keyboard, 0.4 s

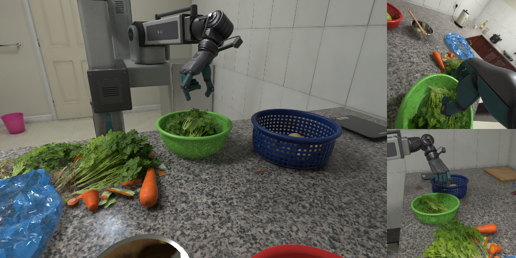R 15 179 662, 6 100 -7, -78 0 -63, 35, tips 15 10 113, 15 85 113, 6 36 87, -9 32 78, -18 32 70. Camera 375, 0 39 92, 100 0 0

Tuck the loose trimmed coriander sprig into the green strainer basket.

> d47 r51 w17 x1
